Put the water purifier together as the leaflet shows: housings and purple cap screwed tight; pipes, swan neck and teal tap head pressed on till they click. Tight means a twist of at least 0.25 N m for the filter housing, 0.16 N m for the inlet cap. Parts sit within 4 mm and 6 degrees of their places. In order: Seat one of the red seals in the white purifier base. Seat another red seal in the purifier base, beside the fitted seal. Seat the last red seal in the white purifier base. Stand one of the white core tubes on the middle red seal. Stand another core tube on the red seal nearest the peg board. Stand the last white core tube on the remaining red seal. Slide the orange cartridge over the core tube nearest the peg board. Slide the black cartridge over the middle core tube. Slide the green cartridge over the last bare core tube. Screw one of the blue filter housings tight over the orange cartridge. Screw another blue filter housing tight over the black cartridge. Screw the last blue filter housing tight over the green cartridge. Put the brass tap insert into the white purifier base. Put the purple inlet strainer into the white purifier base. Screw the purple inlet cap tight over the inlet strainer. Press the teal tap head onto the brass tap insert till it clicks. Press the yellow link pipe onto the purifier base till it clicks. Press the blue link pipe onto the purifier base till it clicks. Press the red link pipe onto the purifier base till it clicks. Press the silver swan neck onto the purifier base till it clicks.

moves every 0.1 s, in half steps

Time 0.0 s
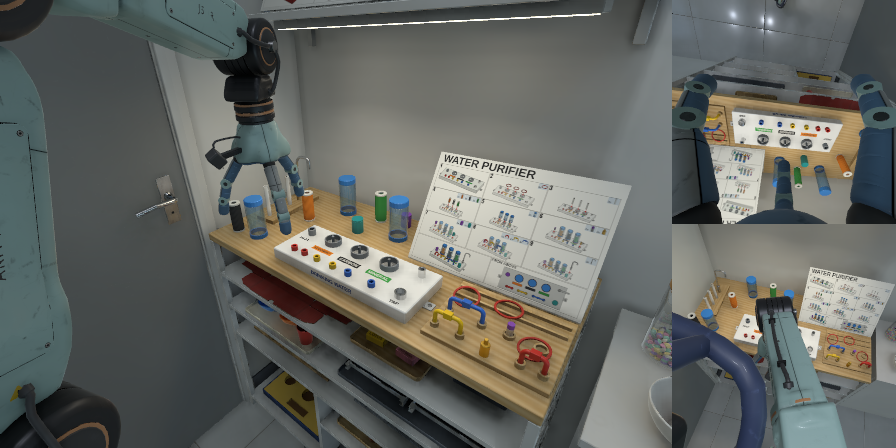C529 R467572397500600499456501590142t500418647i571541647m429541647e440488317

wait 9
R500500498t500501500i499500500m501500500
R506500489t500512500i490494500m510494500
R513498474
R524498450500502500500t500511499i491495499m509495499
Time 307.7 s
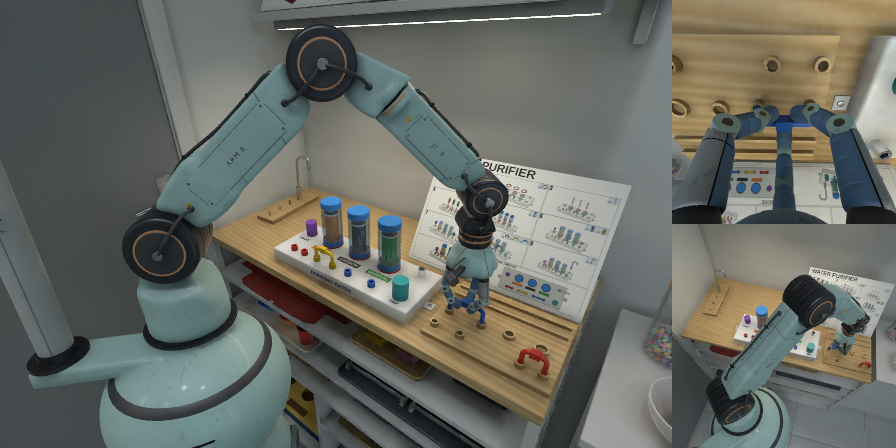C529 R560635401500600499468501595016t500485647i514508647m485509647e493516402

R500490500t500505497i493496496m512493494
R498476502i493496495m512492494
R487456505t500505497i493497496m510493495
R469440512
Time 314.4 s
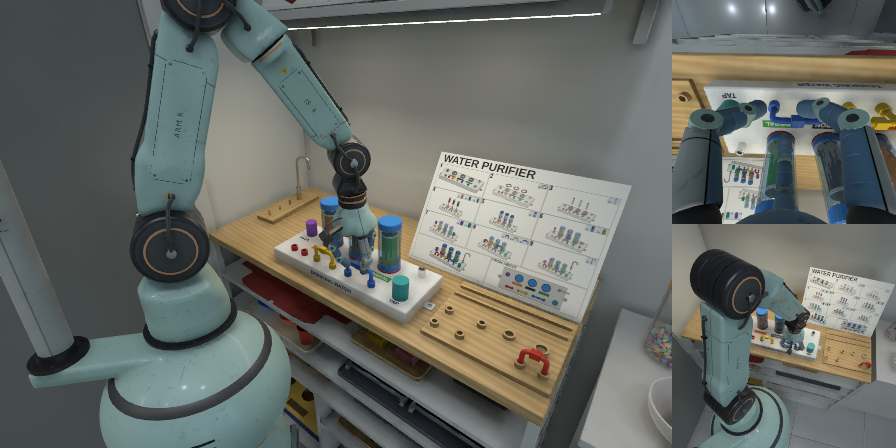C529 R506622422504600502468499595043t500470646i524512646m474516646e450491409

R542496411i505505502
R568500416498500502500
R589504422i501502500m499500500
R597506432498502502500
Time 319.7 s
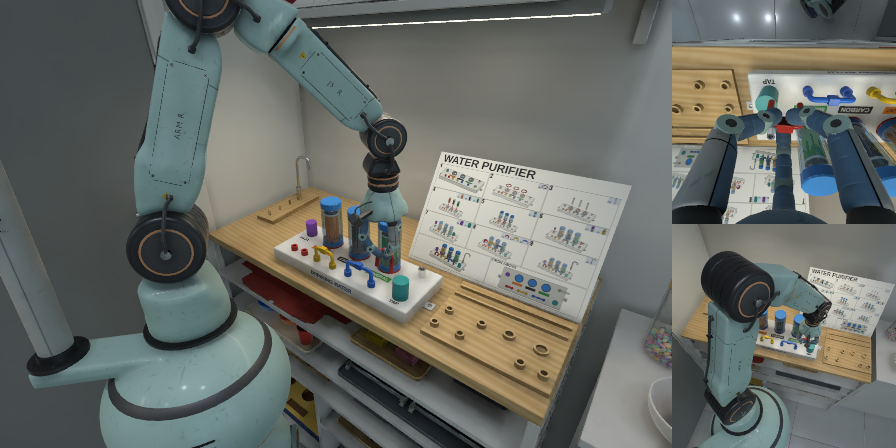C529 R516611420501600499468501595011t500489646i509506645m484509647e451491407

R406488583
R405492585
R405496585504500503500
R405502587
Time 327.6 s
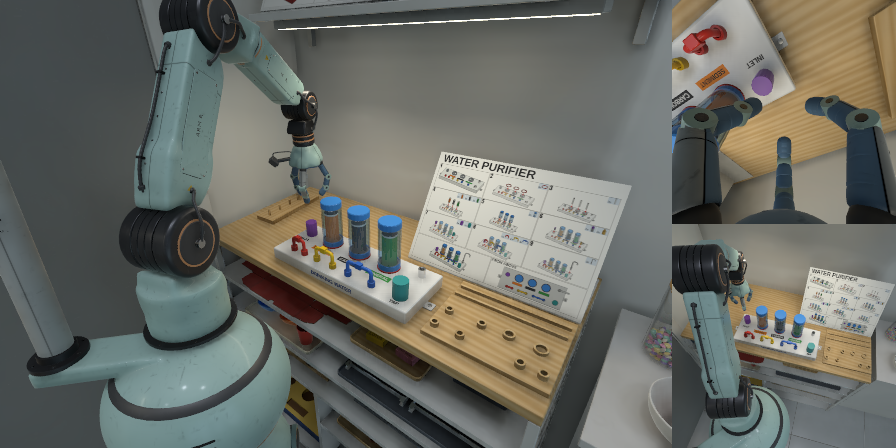C529 R476611502501600500523499597053t500465646i530517646m470517646e441499435

R520484575499526504500
R514488554502514502500
R508492532500506500500
R503496515
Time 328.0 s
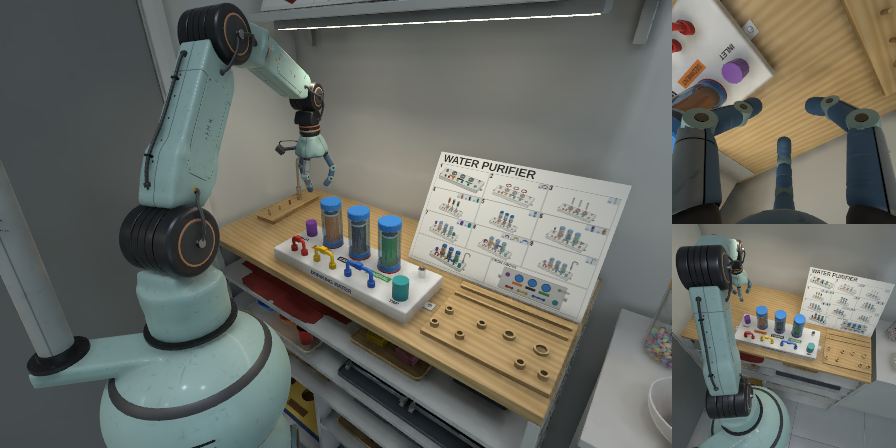C529 R478609512500600499532501595053t500465646i530517646m470517646e445505443

hold
R500500500502500500500
hold
hold
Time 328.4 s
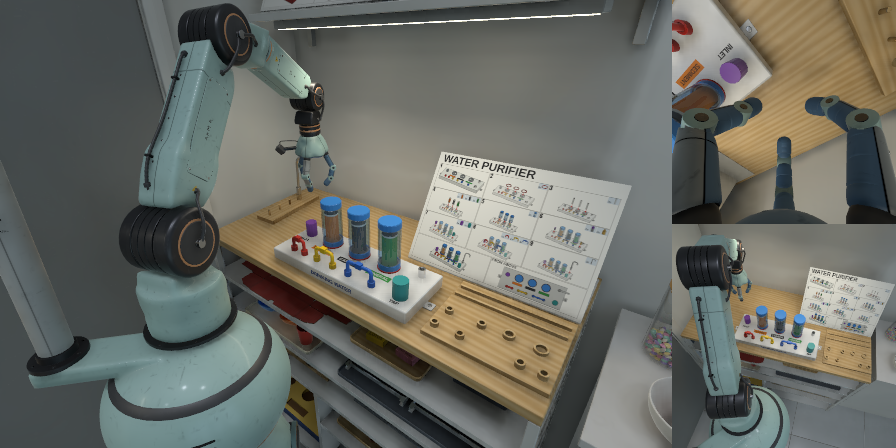C529 R478609512500600500533500595053t500465646i530517646m470517646e445505443

B504504500
B512512500
B520520500
B526526500
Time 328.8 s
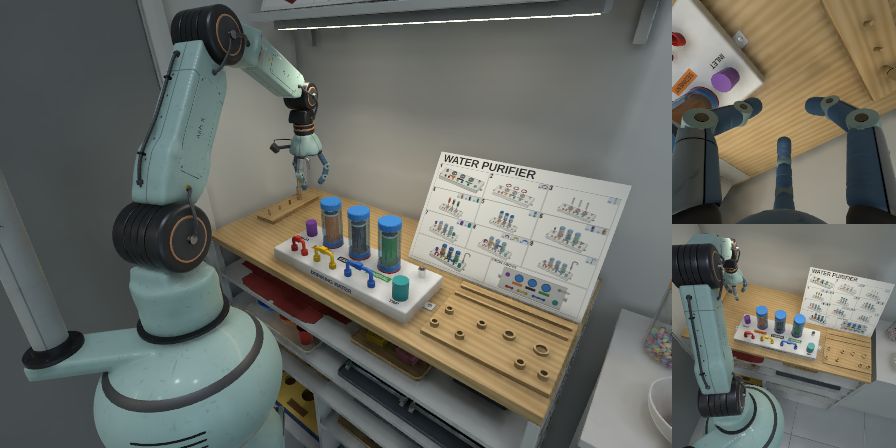C529 R472609517500600500533500595053t500465646i530517646m470517646e440505447

B529529500
B530531500
B529529501
R500500500 B526526501
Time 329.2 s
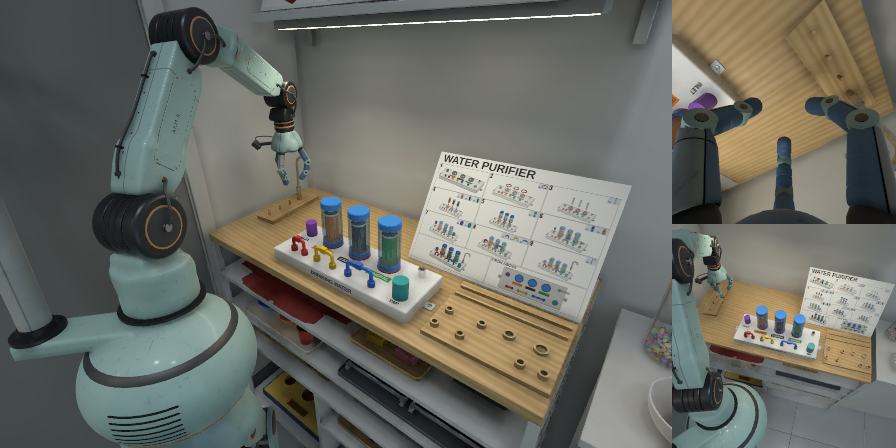C529 R457609529500600500532500595053t500465646i530517646m470517646e425505458

B519519500
B511512500
hold
hold
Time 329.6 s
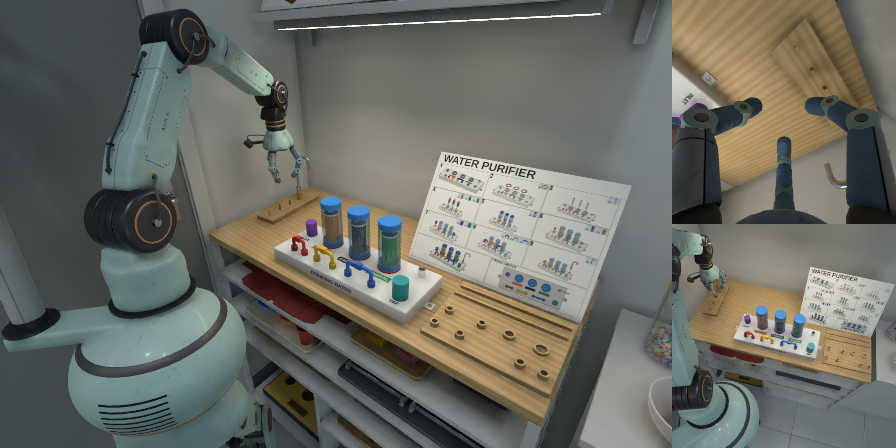C529 R452609533500600500532500595053t500465646i530517646m470517646e418505463

hold
hold
hold
hold
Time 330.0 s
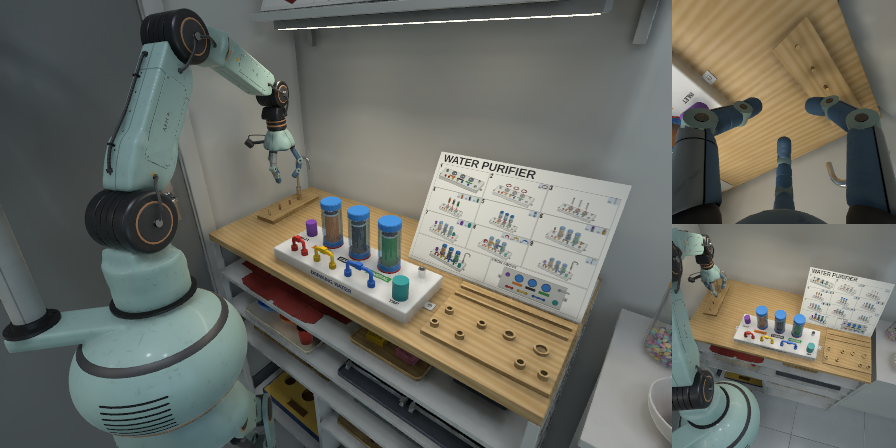C529 R452609532500600500532500595053t500465646i530517646m470517646e419505463

hold
R502498500
R502492509
R504484521
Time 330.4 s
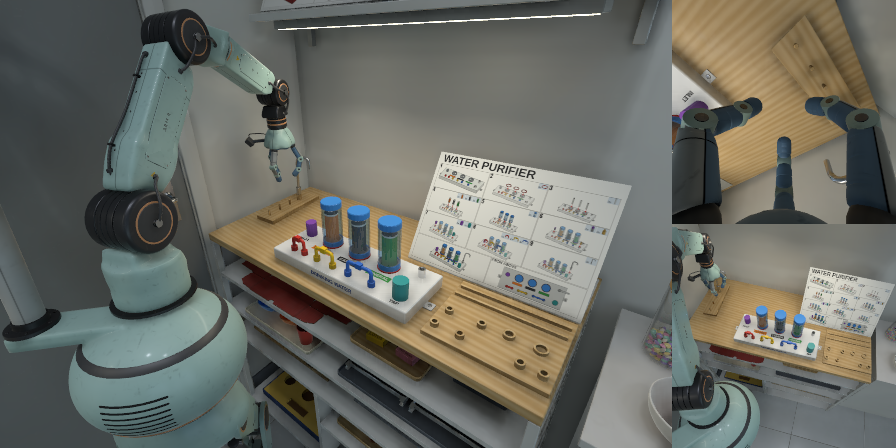C529 R453608534500600500532500595053t500465646i530517646m470517646e419506463

R510472541
R516458560
R520450582
R523450590
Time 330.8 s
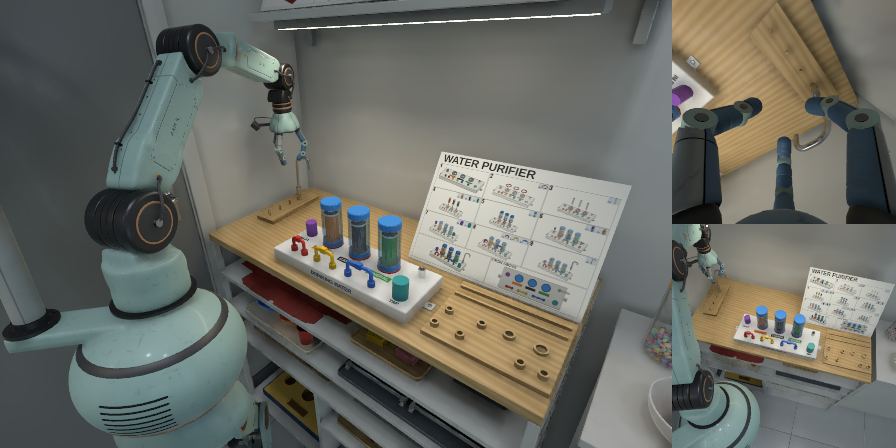C529 R457598549500600500532500595053t500465646i530517646m470517646e421512470

R524470586
R522492576
R516504554
R508508530
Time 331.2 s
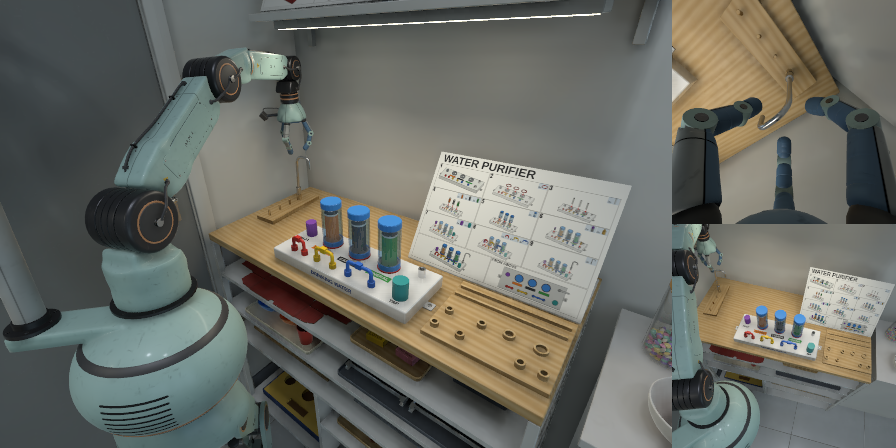C529 R461596563500600499532501595053t500465646i530517646m470517646e427528482

R503506515
hold
hold
hold
R498502502t500510500i490495500m509494500
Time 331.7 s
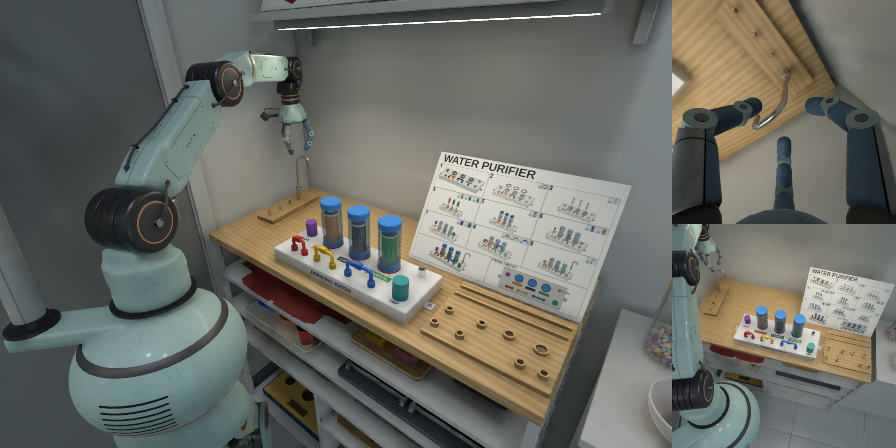C529 R461597564500600500532500595053t500465646i530517646m470517646e427531484

R497504504
R497512504t500507500i494497500m506496500
R500522502502502502500t500507498i490494496m511494496
R502532500504502503500t500502500i498499500m502499500
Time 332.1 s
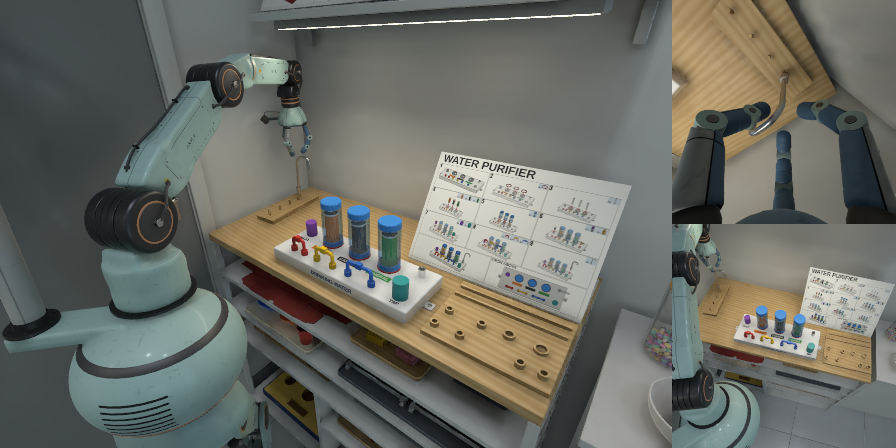C529 R460600565499600501533500594029t500476645i519511645m481511645e427532484

R502540498504502503500t500508497i489493495m511494495
R500544498504502503500t500499502i502501502m498502502
R500544500502502502500t500506498i492495497m509495497
R500540502t500496502i505503503m495503503
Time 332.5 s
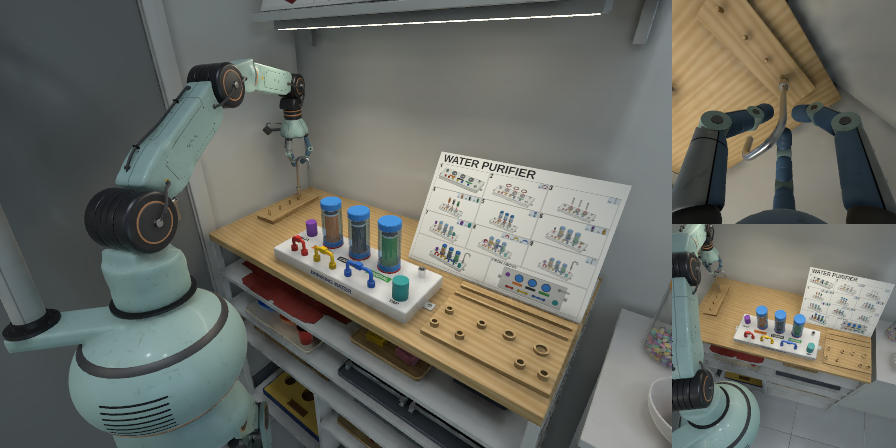C529 R460610564497600502534499594019t500480645i514508644m486509644e428532484

R500536502t500498501i505503502
R500524500502500500500
R500514500
R500506500
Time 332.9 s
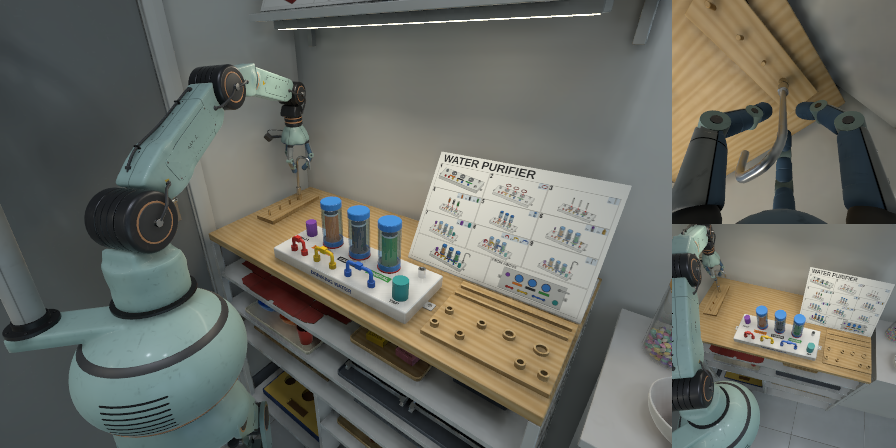C529 R460615564497600503535498594030t500477646i520512646m481511646e428533485

hold
hold
hold
R498500498t500505500i496498500m504498500
R499500496
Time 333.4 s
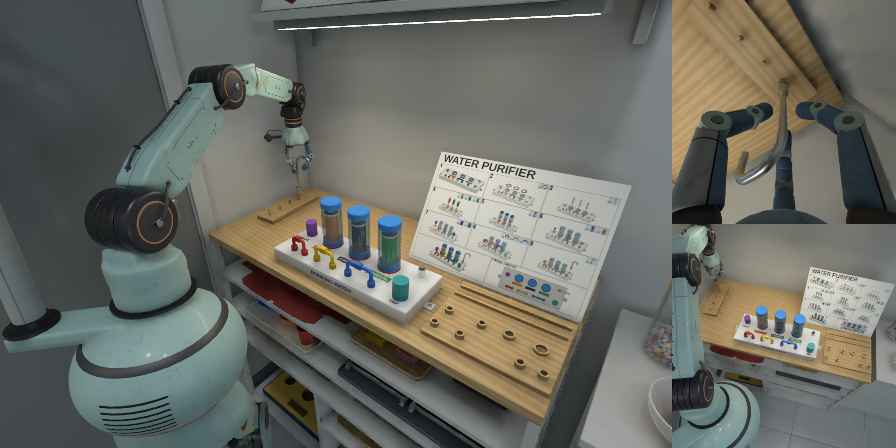C529 R460615564497600503534498594027t500479646i519511647m482511647e428533484

Ri496498500m504497500
Rt500505500i496497500m504497500
Ri496498500m504497500
Rt500505500i496497500m504498500
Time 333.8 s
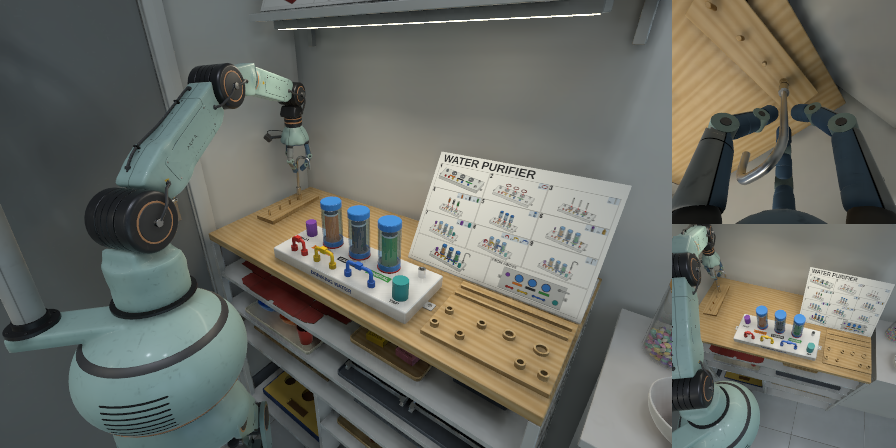C529 R460615564497600503534498594016t500485646i515508647m486508647e428532484

Rt500505500i495498500m504498500
Rt500505500i495497500m504498500
Rt500505500i495497500m504497500
Rt500505500i495497500m505497500
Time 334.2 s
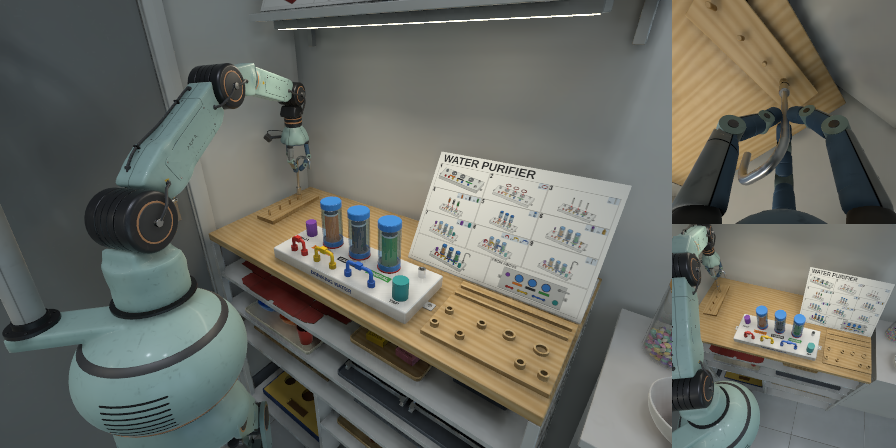C529 R460615564497600503534498594007t500490647i510506647m490506647e428532484

Rt500501499i498499499m502499499
R500498500t500505497i492496495m508495495
R500488500t500510494i486492491m514492491
R500474498t500513493i483490489m517490489
R500460498m516491489
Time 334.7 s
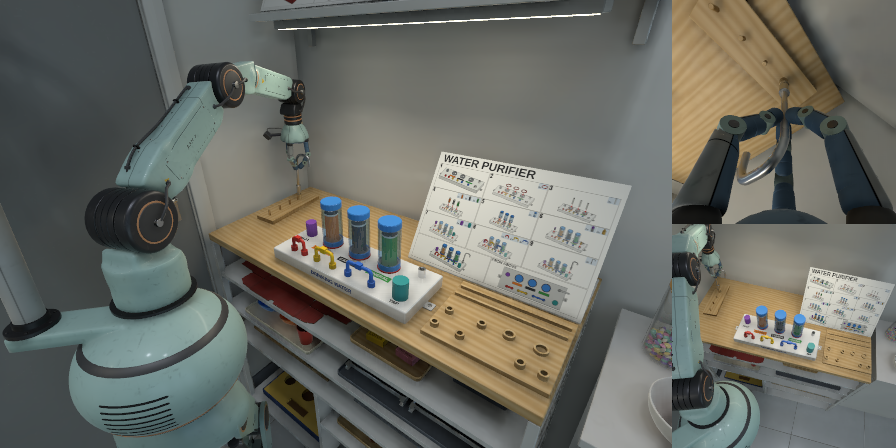C529 R460612564497600503534498594004t500491646i509505646m491505647e428531484

R503452495
R514458482i485492490
R527470465498500500500
R547480440
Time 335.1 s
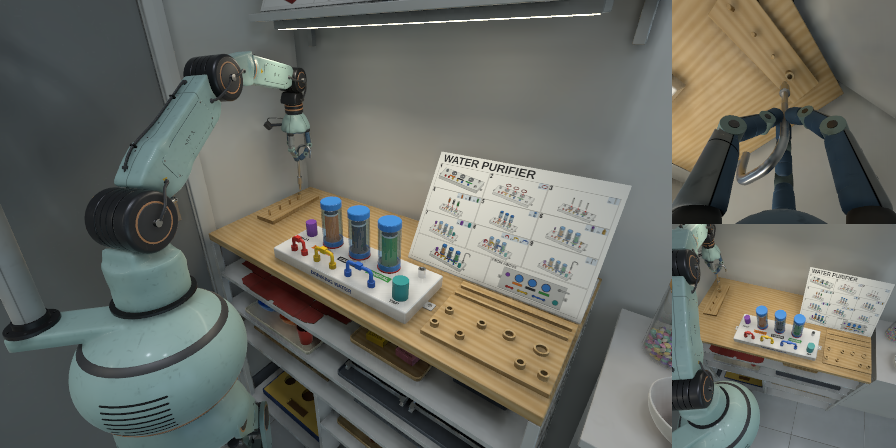C529 R463603560497600503534498594004t500491646i509505646m491505646e428526480

R563486419498502500500
R572490406
R575494401496502497500
R575496399
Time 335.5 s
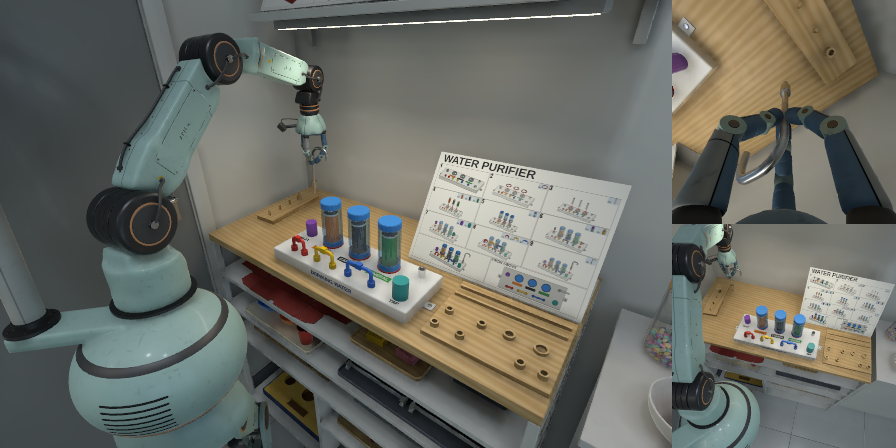C529 R478601540498600502536499593004t500491646i509505646m491505646e433516469

R575496401496502497500
R575498399
R575498399496502497500
R575498399496502497500
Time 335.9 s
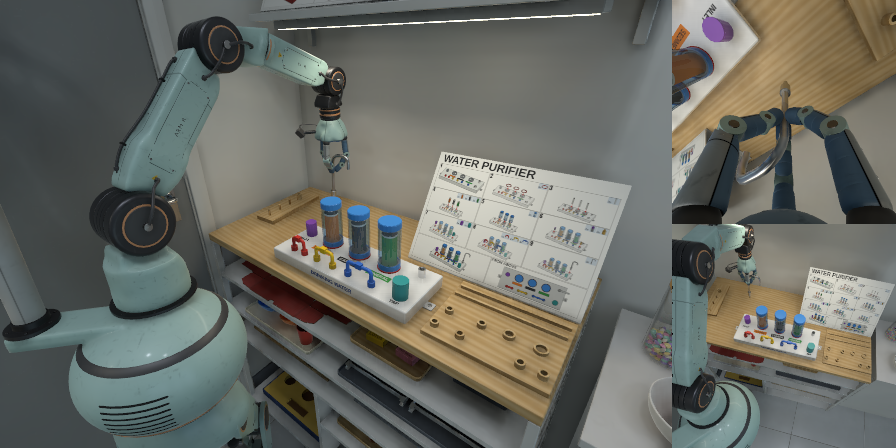C529 R495601517499600501537500593004t500491646i509505646m491505646e437509458

R575500401496502497500
R575500401496502497500
R576500397
R573500398496502497500
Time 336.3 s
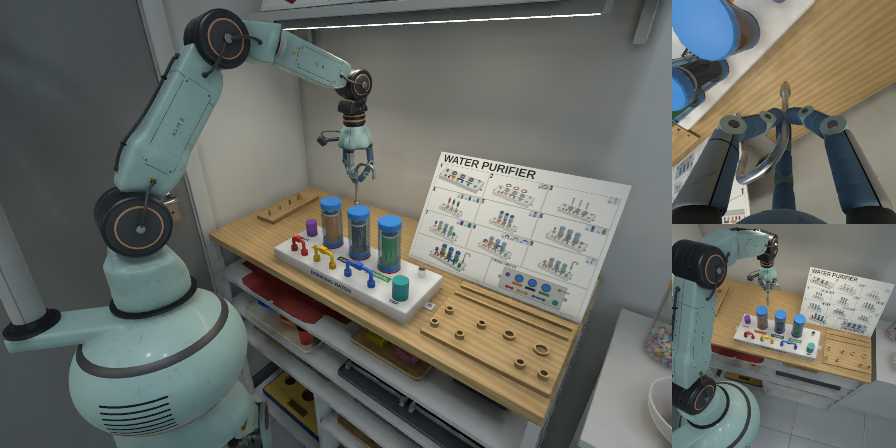C529 R511601495500600499538500592004t500491646i509505646m491505646e443507449

R571500398
R569500398496502497500
R566500395
R564500393498502498500
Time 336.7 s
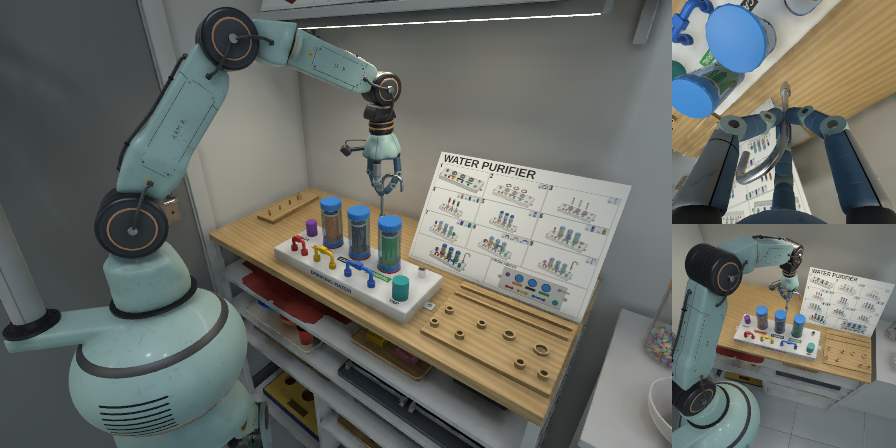C529 R527601472501600498539501592004t500491646i509505646m491505646e450507441

R560500392498502498500
R557500389
R553500388
R544500401496500497500
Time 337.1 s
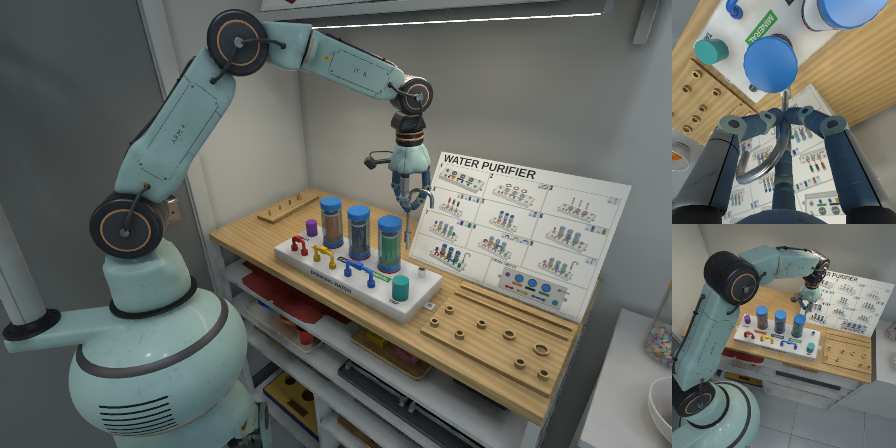C529 R539601447502600498540501592004t500491646i509505646m491505646e457509431

R533500419
R519500445
R513500466
R507500485
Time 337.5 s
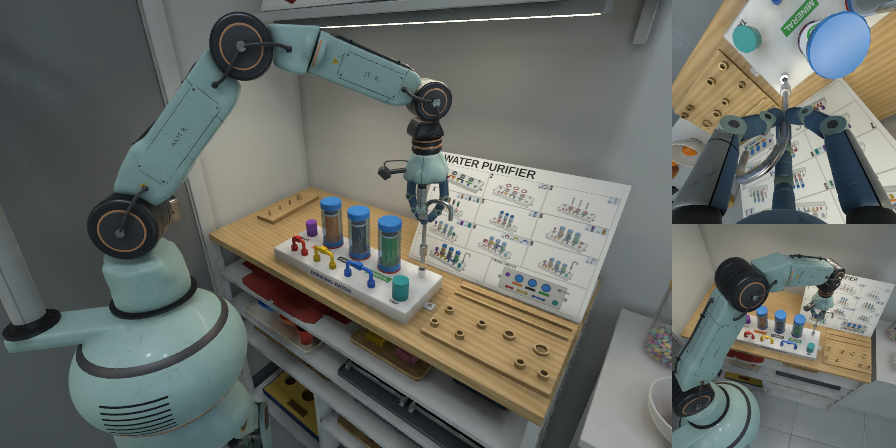C529 R544601434503600497540502592004t500491646i509505646m491505646e460510426

hold
hold
hold
R498502500500502500500
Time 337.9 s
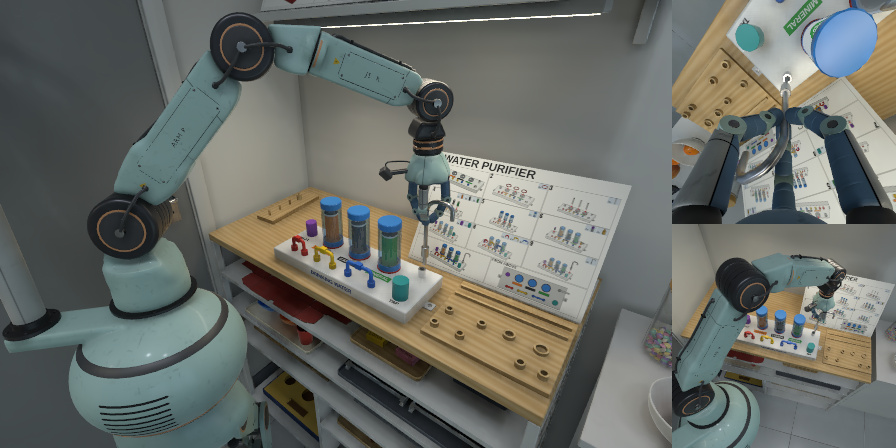C529 R545601433503600497540502592004t500491646i509505646m491505646e461510426

R498506502502502502500
R500510502501500504500
R500510502501500504500
R500510502
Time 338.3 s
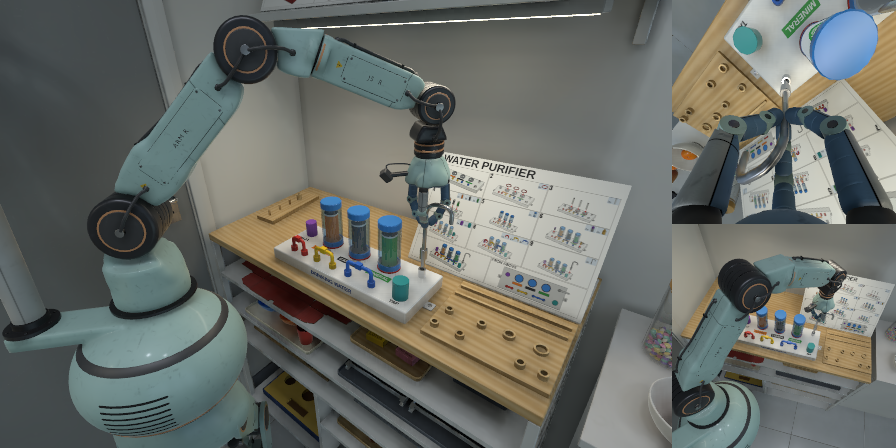C529 R544603434501600497541502591004t500491646i509505646m491505646e462511426

R500510500
R500512500
R500512500
R500510500
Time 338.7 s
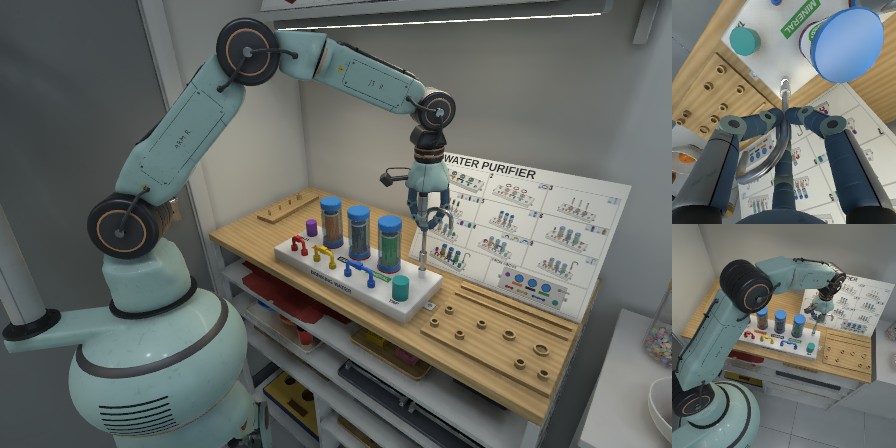C529 R544605434500600498541502591004t500491646i509505646m491505646e463512426

R500510500
R500508500
R500504500
hold
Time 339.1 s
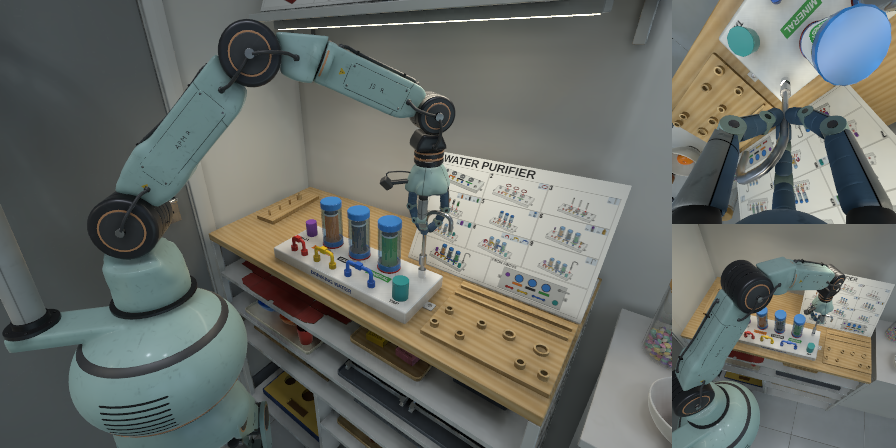C529 R544607434500600498541502591004t500491646i509505646m491505646e463513426

hold
R500506500t500517489i480488485m521489485
R500510500t500518488i479487484m522488484
R500512500
R500512500
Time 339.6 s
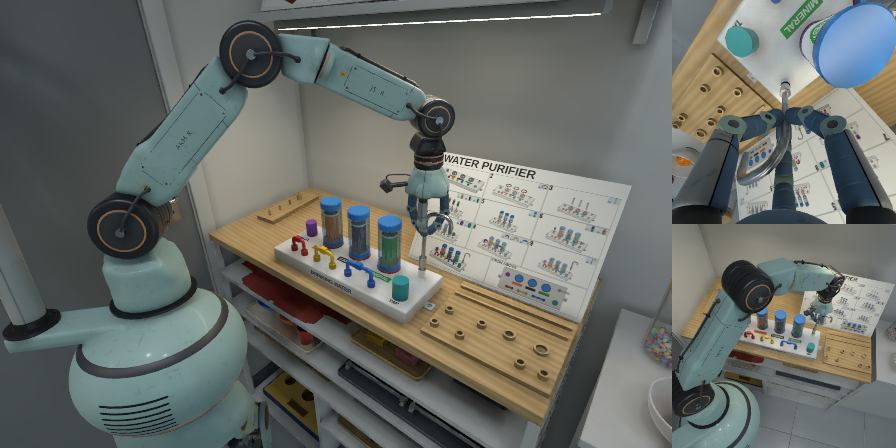C529 R544609434500600498541502591003t500491645i509505646m491505646e464513426

R500514500
R500516500
R500518500
R500522500
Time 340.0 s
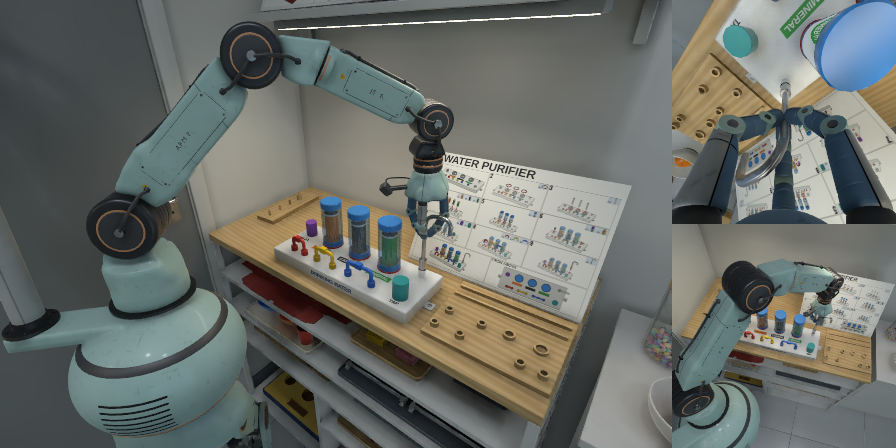C529 R544610434501600498541502591003t500491645i509504645m491504646e464514426

R500526500
R500526500t500517490i478488484m522488484
hold
hold
R502514500
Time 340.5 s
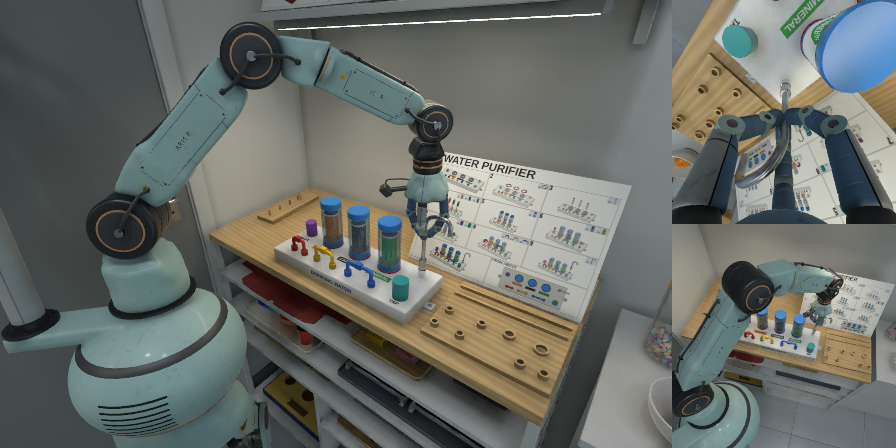C529 R544611434501600498541502591003t500491645i508504645m491504645e464514426

R500506500
R500500500
R500494500
hold
hold
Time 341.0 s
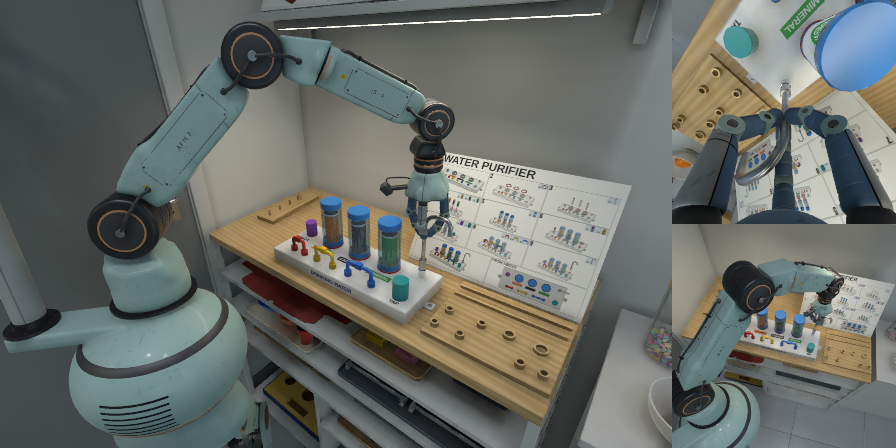C529 R544610434500600498541502591003t500491645i509504645m491504645e464514426

R500494500t500514493i483491489m517491489
Rt500505498i494497497m506497497
Rt500499500i501500500m499500500
R500492500t500497500i503501500m497501500
R500484500t500495499i504502499m496502499
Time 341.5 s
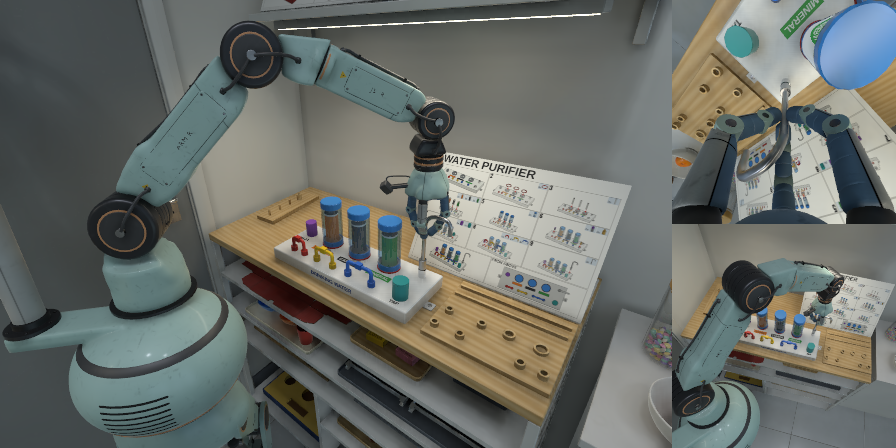C529 R544609434500600498541502591009t500488646i511505646m489505646e464513426

R500472500t500482500i515509500m485509500
R500450500t500479500i518511500m483511500
R498430500t500484501i514509501m486509501
R495428497
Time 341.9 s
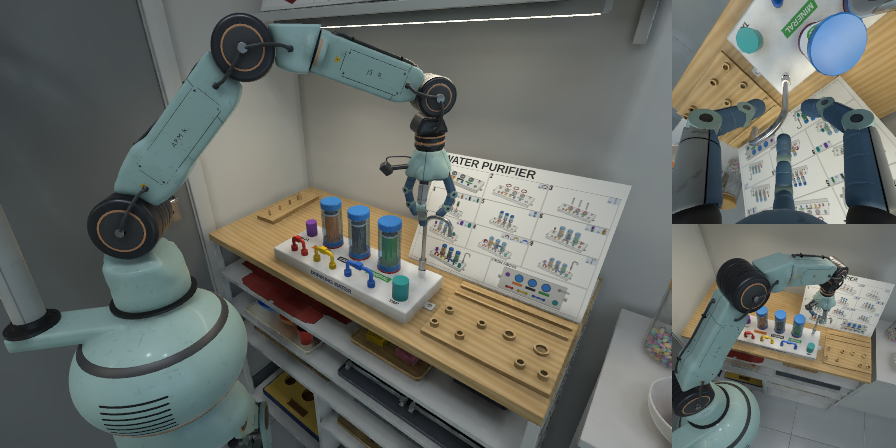C529 R544597434501600498541502591046t500468646i527515646m473515646e461510426

R490436490
R480448478502500500500
R470462465504500501500i501501500
R474472468
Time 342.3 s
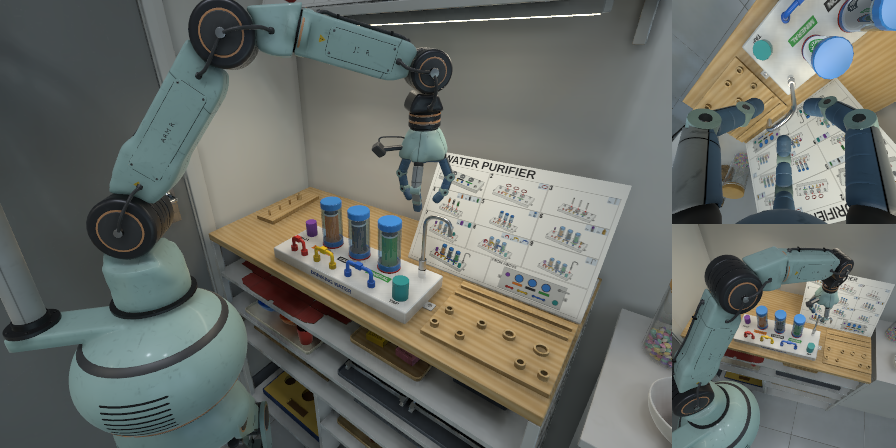C529 R539586428501600499541500591049t500467647i528516646m472516646e455505423

R482484478502500502500
R492494490
hold
hold
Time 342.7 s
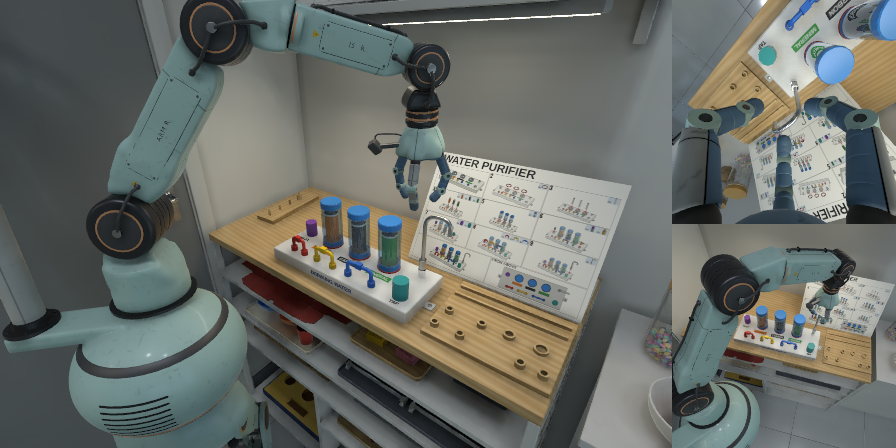C529 R538585426500600500541500591049t500467647i529516646m472516646e453503421

hold
hold
hold
hold
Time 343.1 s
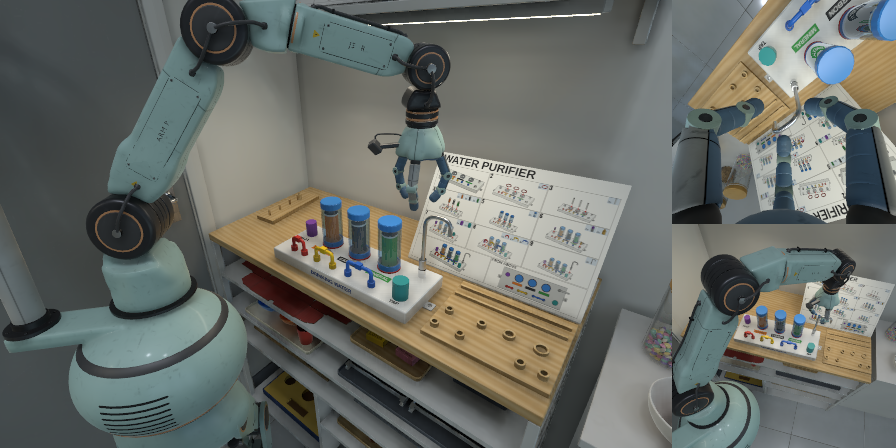C529 R538585426500600500541500591049t500467647i529516646m472516646e453503421

hold
hold
hold
hold
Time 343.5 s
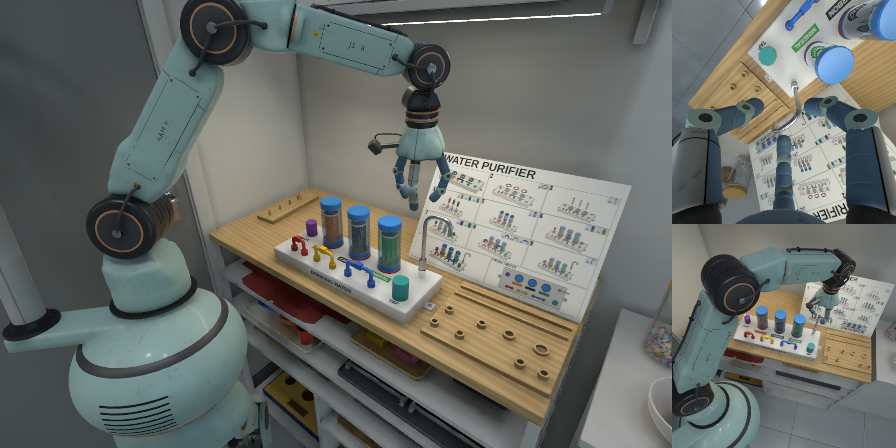C529 R538585426500600500541500591049t500467647i529516646m472516646e453503422

done
